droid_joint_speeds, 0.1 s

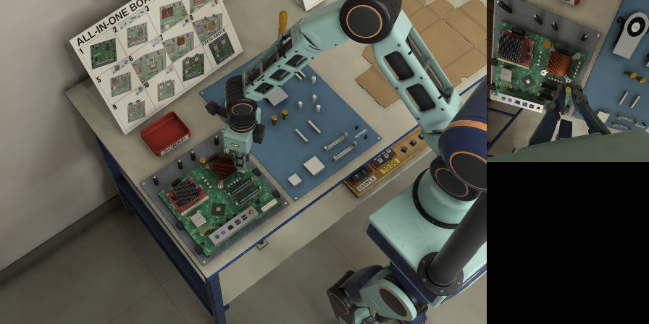R joints -8 44 27 108 -32 36 -158, 436 238 91, 0 1 -100, 56 -83 -1, 14. Torso joints 430. Base. Camera -184 678 1521, 38 -27 -88, -61 -80 -2

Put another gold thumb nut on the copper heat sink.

[0.00, 0.01, -0.01, 0.00, -0.01, -0.02, 0.01, 1.00, 0.000, 0.000, 0.000, 0.00]
